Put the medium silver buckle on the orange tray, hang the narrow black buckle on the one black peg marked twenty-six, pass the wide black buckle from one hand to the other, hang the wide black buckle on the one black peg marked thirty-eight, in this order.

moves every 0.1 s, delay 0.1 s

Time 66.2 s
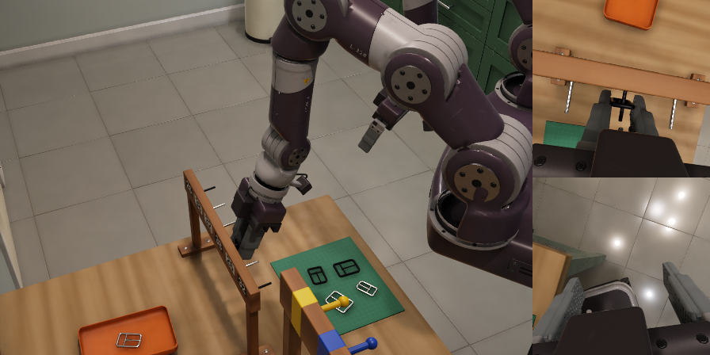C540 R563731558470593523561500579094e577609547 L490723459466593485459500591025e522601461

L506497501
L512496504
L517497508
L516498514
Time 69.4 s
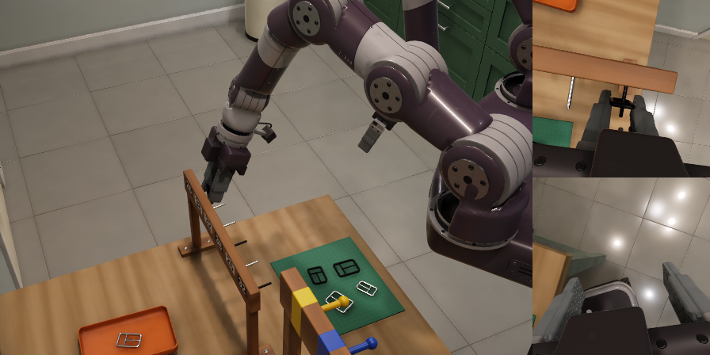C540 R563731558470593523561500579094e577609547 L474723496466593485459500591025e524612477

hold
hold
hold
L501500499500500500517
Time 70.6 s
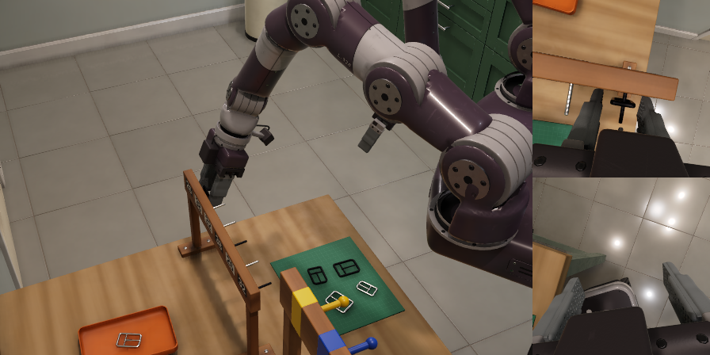C540 R563731558470593523561500579094e577609547 L473723495466593485459500591042e523613477

L518497507
L520497508
L520498507500501500500
L520502503500505500500
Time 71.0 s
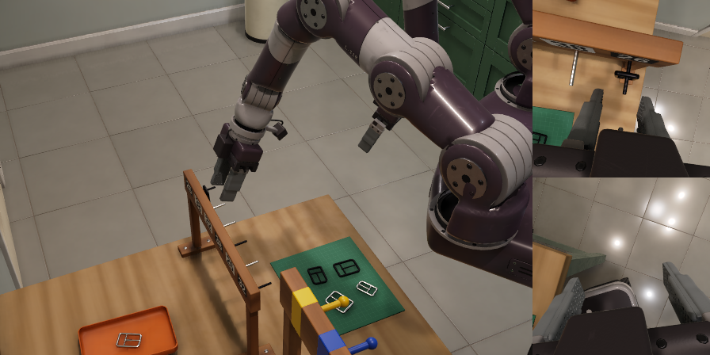C540 R563731558470593523561500579094e577609547 L481722499465593485460500591042e527611480

L520505499499510501520
L521508495498515501500
L521510493497518500500
L522511492497519499500
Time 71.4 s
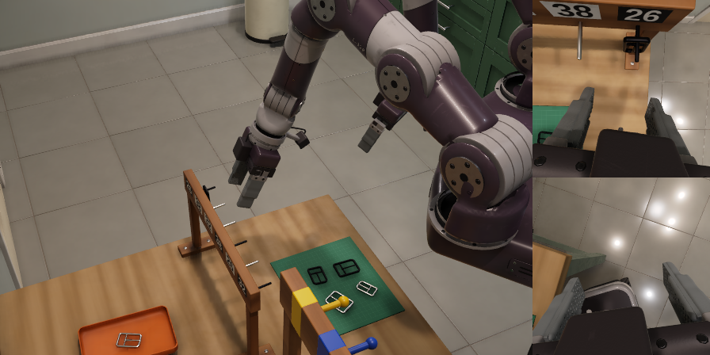C540 R563731558470593523561500579094e577609547 L489725498462592489476502597062e531609482

L523510492497519499500
L523510492497519499500
L523510493498519499500
L524510492498519498500
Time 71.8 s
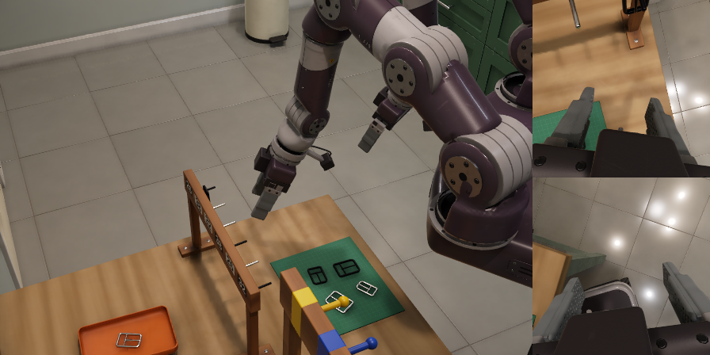C540 R563731558470593523561500579094e577609547 L499730495461592496505506600062e533609483

L524510492498519498500
L524510492498519498500e501506502
L524510492499519498500e501506504
L525510492500519498500
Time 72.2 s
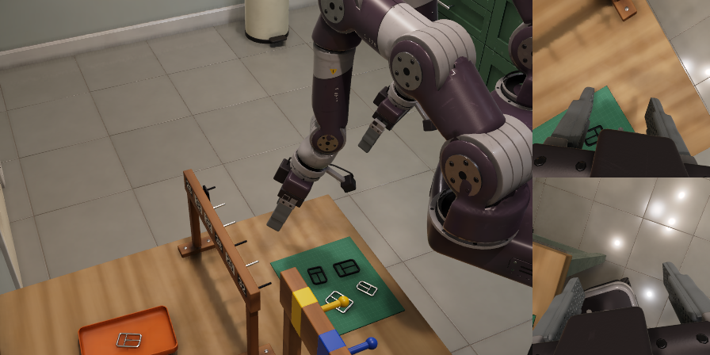C540 R563731558470593523561500579094e577609547 L509734492464593504533509594062e535611484

L526510491500519498500
L526510491500519498500
L525510490500519498500
L526509490500519498500
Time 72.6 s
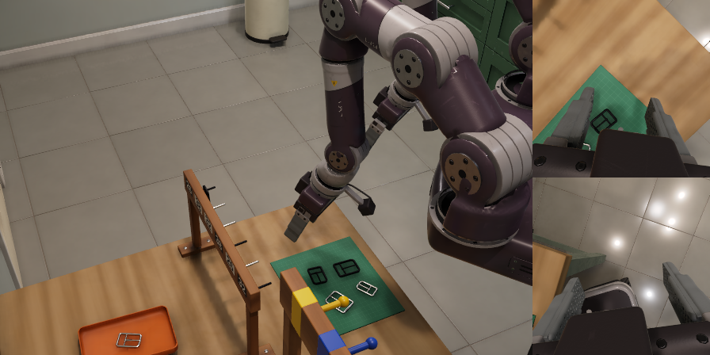C540 R563731558470593523561500579094e577609548 L522740488470594514561508579062e536616485

L526509490501519497500
L527509489501519497500
L527509489501519497500
L527509489501519497500
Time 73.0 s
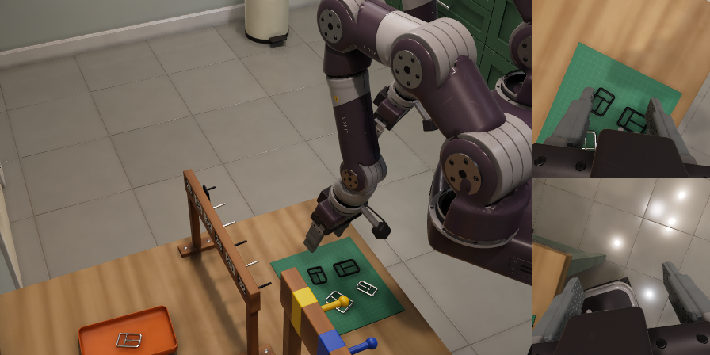C540 R563731558470593523561500579094e577609548 L532743485478595522579505561062e535620485

L527509489502519498500
L523507490502516498500
L519506491501513498500
L511503495500507499500
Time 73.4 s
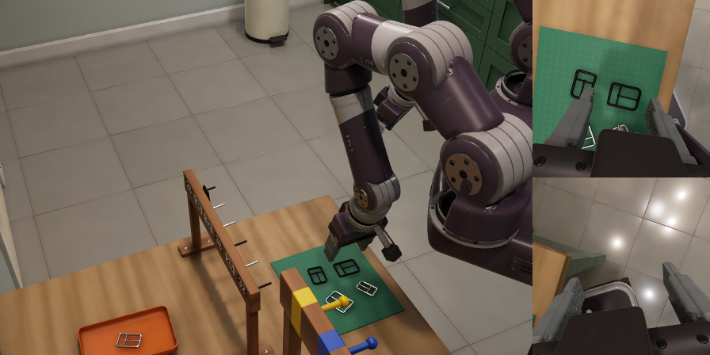C540 R563731558470593523561500579094e577609548 L543747480488595529593500537062e534628484

hold
hold
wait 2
L499507500
L499516502
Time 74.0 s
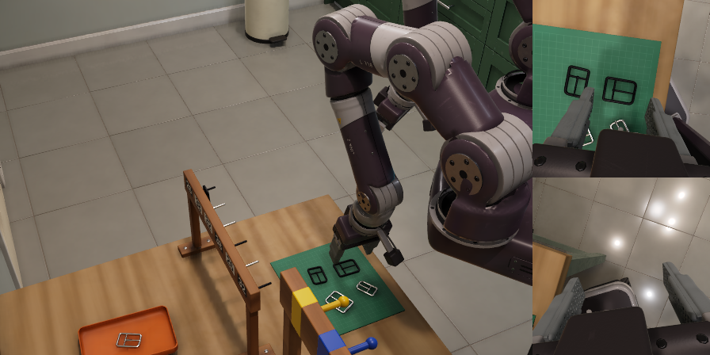C540 R563731558470593523561500579094e577609548 L544747480489595529594500535062e534628485

L499521504500501499500
L499521505
L499517504
L499512502
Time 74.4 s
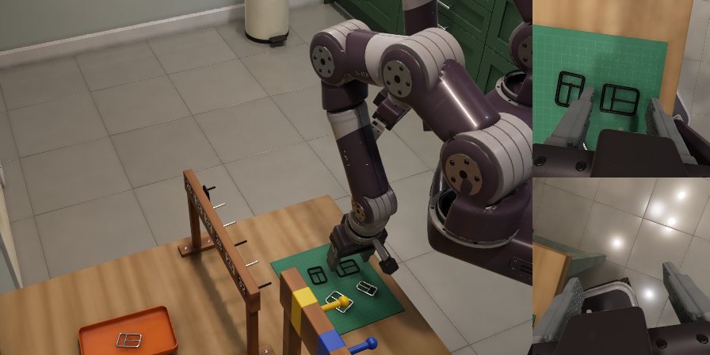C540 R563731558470593523561500579094e577609548 L543756482490595529594499534062e533636486

L500506501
hold
hold
L500500500500500500472
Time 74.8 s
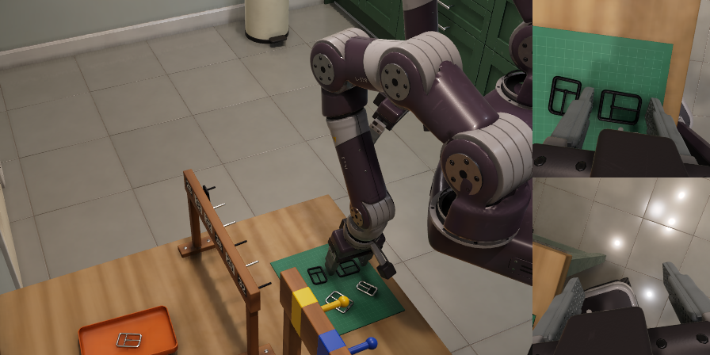C540 R563731558470593523561500579094e577609548 L543759483490595529594500534062e533639486

hold
hold
L500500499
hold
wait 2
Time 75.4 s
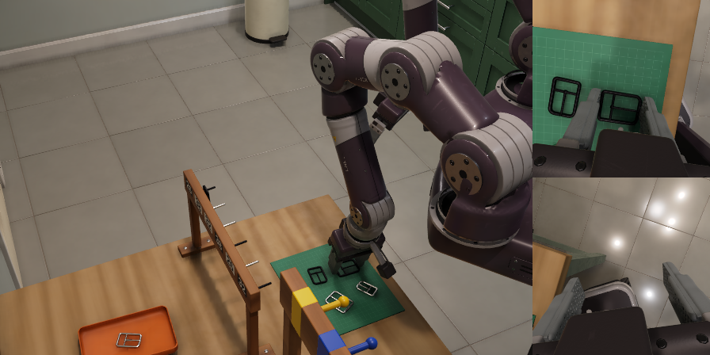C540 R563731558470593523561500579094e577609548 L543759483490595529594500534048e533639486

R498497495500497501467 L501496499
R495494490500495502500 L501491499
R493492487500493502500 L500483499
R492492485500492503500 L500477499
R491492484500491504500 L499476502502504501500
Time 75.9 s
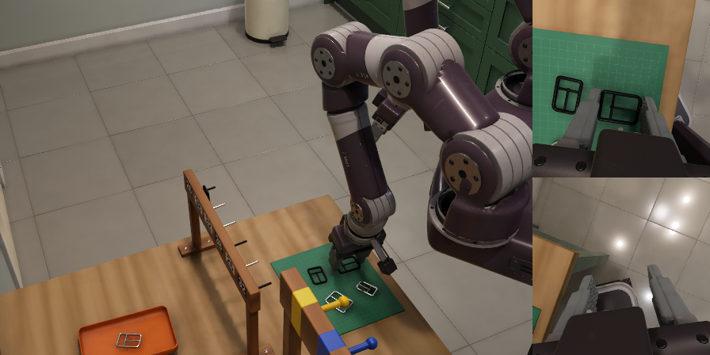C540 R561729555466592520554501584061e576607545 L543754483490595529594500534048e534632486

R491492483500491503500 L496478506505510503500
R491492483500491503500 L494481509507514504500
R491492484500491504500 L493482511507515504500
R492492483500491504500 L492482512508516504500
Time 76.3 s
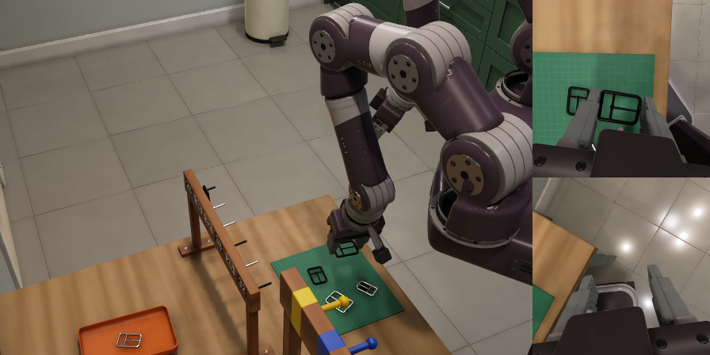C540 R557726548460590516544503590061e575605541 L541746486491593535597501522048e532627482

R492492483500491503500 L492482512508517505500
R491491483500491503500 L494483511508517505500
R491491483499491504500 L495483510509517505500
R492492483499491504500 L495482508509516505500
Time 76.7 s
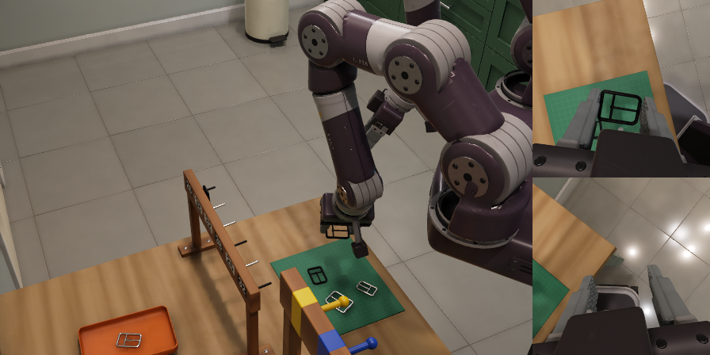C540 R553722540454588510529505595061e575603536 L538737492495587549600508495048e526620474

R492492484500490503500 L495482508508516505500
R493491483500490503500 L495482507508517505500
R493491483500491504500 L494482507509516505500
R493491483500492504500 L494482506509516505500
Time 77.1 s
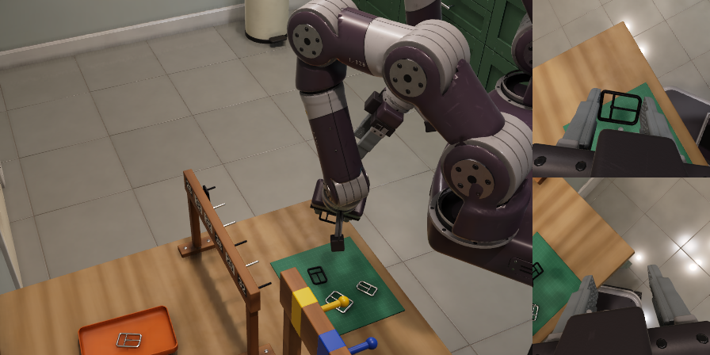C540 R549719534449586504517506598061e575601534 L535731495502581559595516475048e523616469

R493491483499491504500 L495482505509516505500
R493492483499491503500 L495481503509516505500
R494492483500491503500 L496482502508516505500
R494491482500491504500 L496482501508517506500
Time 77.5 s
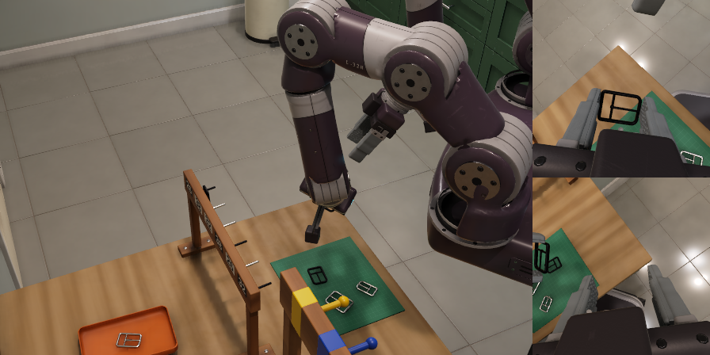C540 R546716527445583497504507600061e575599530 L533723497511573568585528456048e519612462

R495491482500491504500 L495482501509517506500
R495491483500491504500 L496482500509516505500
R495491483499491504500 L496483498508516505500
R495491483499491504500 L496484497508516506500
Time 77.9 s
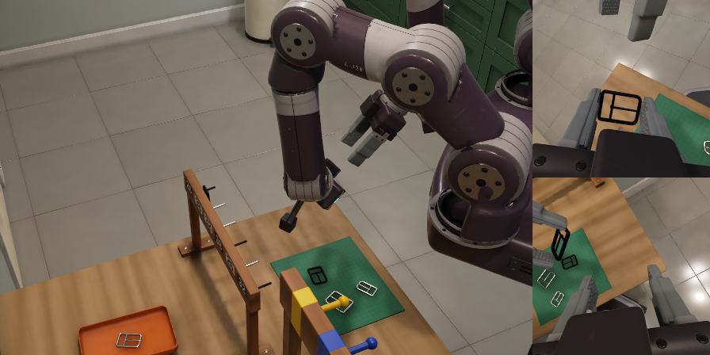C540 R543712519441580489490506599061e575597526 L531715498523565572569542441048e517608456

R495491482500491504500 L496484496509516506500
R496491482500491503500 L496483495509516506500
R496491483500491503500 L497484494508516506500
R496491483500491504500 L497486493508516506500
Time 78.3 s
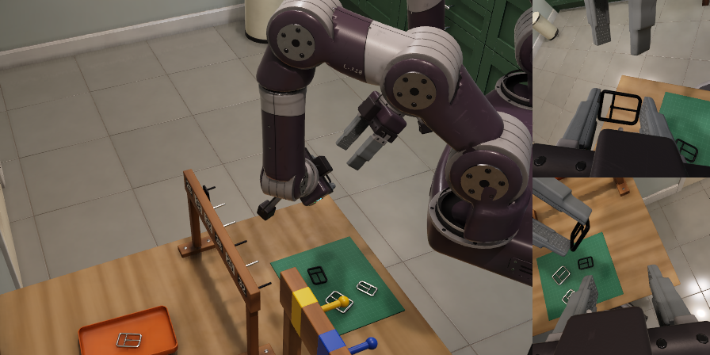C540 R541709512439577481476505597061e575595523 L528708496535559573549555432048e516606450

R497491483499491504500 L497487492508516506500
R497491483499491504500 L496488490508516506500
R497491483500491504500 L496489489509516506500
R498491482500491504500 L497490489509516505500
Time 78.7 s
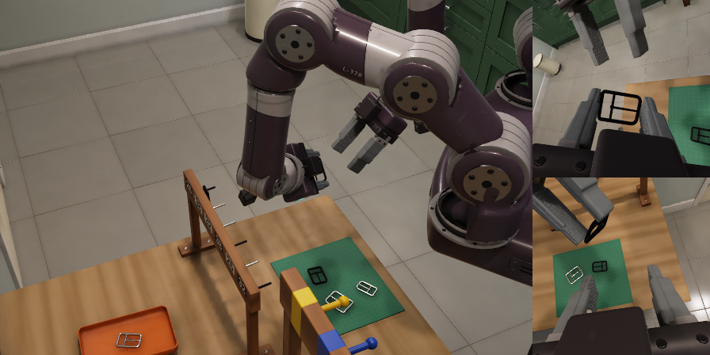C540 R539705505438574473464504593061e576594520 L526703492547554570526567431048e514604447

R498491483500491504500 L498492488508516505500
R498491483500491504500 L498494487508516506500
R497491483499491504500 L499496486508517506500
R498491483499491504500 L501498485508517505500
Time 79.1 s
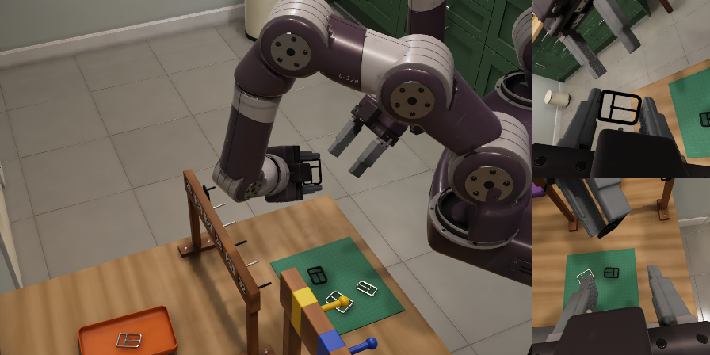C540 R537701497438570465451500587061e577592516 L525699487559550564504577437048e512605444

R498491484500491504500 L502499485508516505500
R498491483500491504500 L503500486508516506500
R499492483499491504500 L504501486508516507500
R499492484499491504500 L506502486508516506500
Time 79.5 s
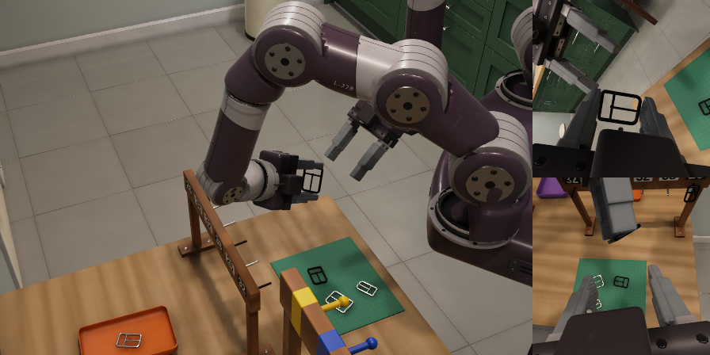C540 R535698490439567457440497580061e577591514 L525699480569548554482584449048e511608443

R499491485500492504500 L508503486508516505500
R499492486500493503500 L508503488506515504500
R500494489500494503500 L507503491505512504500
R501496494500496502500
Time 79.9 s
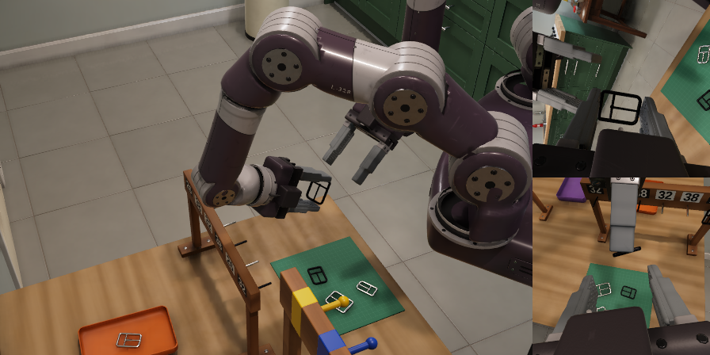C540 R534694482442564449430494572061e578589511 L527701474577548541464587466048e510610443

L502500499
L501499500500500500500
hold
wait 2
R502500501 L502499501
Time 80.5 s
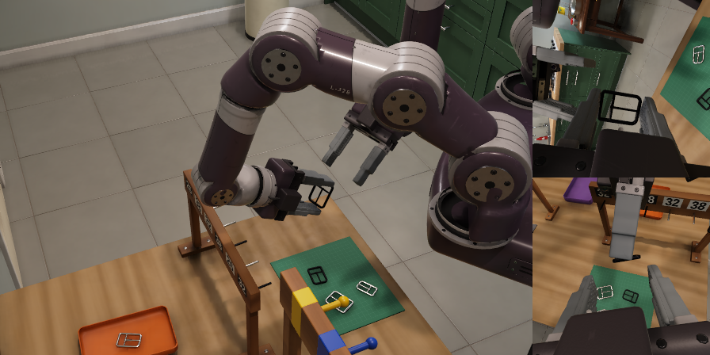C540 R534694481442563448429493570061e578589511 L528701473578548540462587469048e510610443

L503499501
R502499501
hold
L501499501
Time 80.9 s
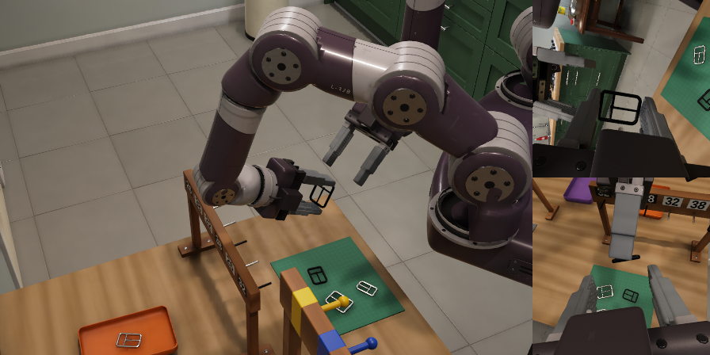C540 R535694481443563448429493570061e578589511 L528701473578548540462587469048e510610444

hold
R499501500
R496503498
R492506496499500500500
R487509493
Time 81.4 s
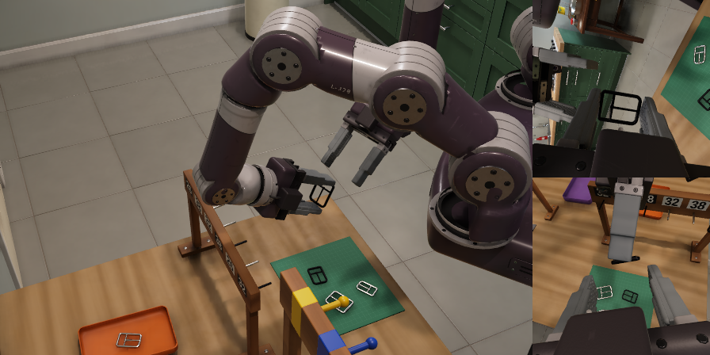C540 R534695481443563448429493570061e577590511 L528701473578548540462587469048e510610444

R486510492
R490508493
R493507494
R495507494
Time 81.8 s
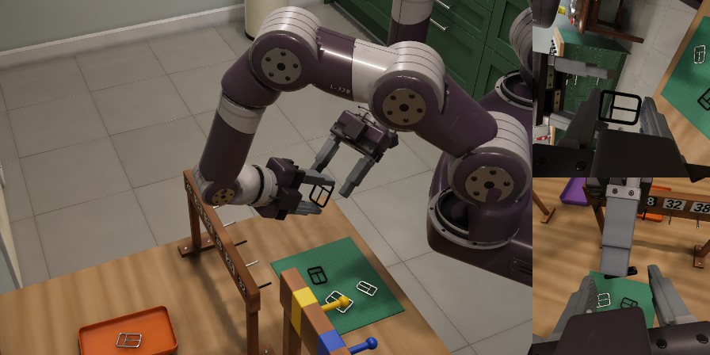C540 R528699478443562447429494570061e572595509 L528701473578548540462587469048e510610444

R496505495
hold
hold
hold
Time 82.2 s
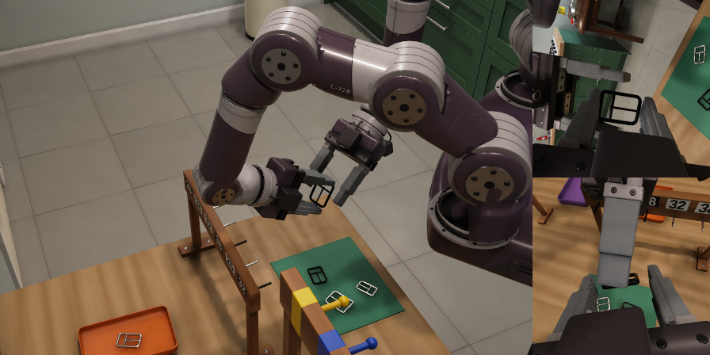C540 R525701476443562447429494570061e570597507 L528701473578548540462587469048e510610444

R501499501500500500464
hold
hold
hold
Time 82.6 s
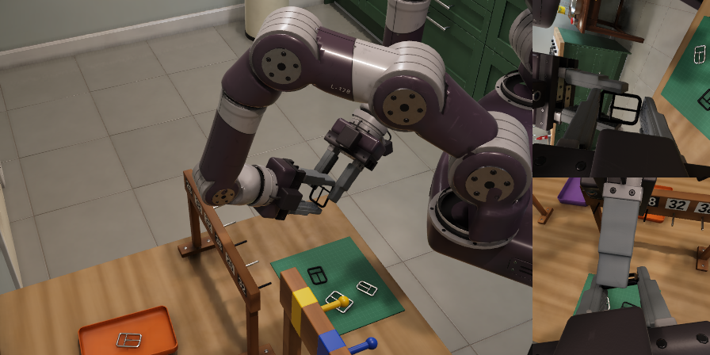C540 R525701476443563447429494570037e570597507 L528701473578548540462587469048e510610444

R502499500
hold
hold
L501499500500500500520
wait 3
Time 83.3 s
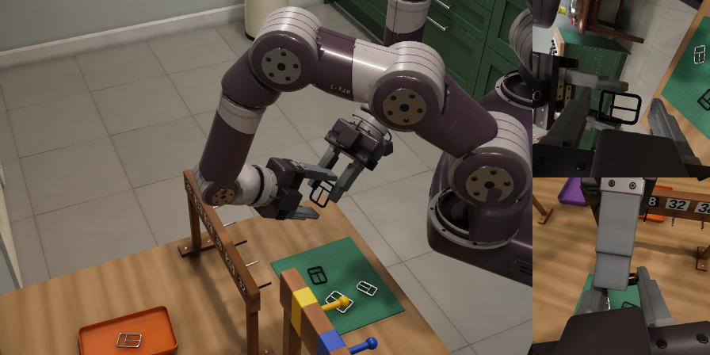C540 R525701476443563447429494570037e570597507 L528701473578548540462587469068e510610444

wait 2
L498497498
L493494496
L487490493
L483488490
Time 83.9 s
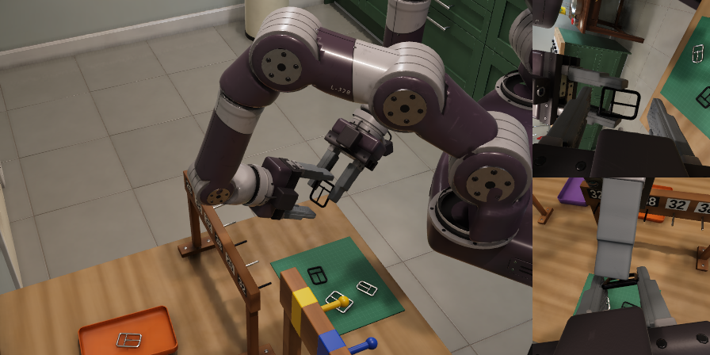C540 R526701476443563447429494570037e570597507 L526699472578548540462587469068e510609443

R499500499501501500500 L484489490498496500500
R497502498502502499500 L489492491496491500500
R496503497503503498500 L493495491495487500500
R496504497504504498500 L496497492494484500500
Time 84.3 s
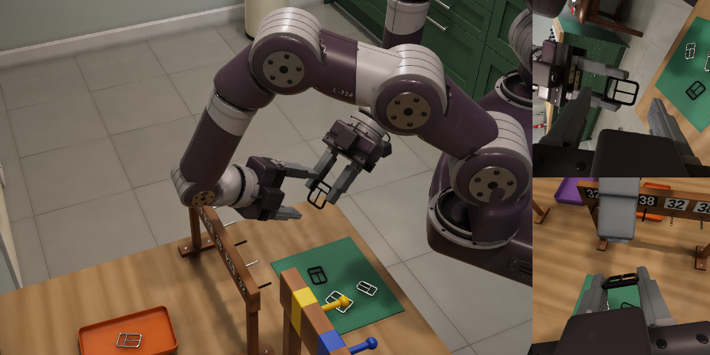C540 R524702475442564449430493571037e570597506 L519696468574550545465586462068e510607438

R495505497504504498500 L498499492493483500500
R495505497504504498500 L497499492492483500500
R495504497504504498500 L496498492493483500500
R495504497504504498500 L496498492493483500500
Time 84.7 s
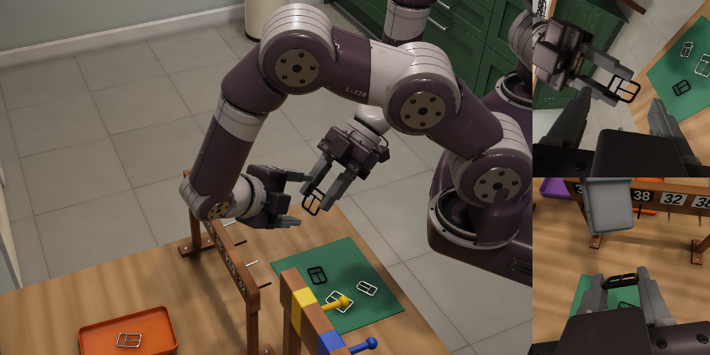C540 R521705473442569458435491575037e570597500 L517695463559555558479581444068e513601429

R495504497504504498500 L497498491493484500500
R496504497504504498500 L497498491493484500500
R496504497504504498500 L496499490493483500500
R495504497504504498500 L496499490493483500500
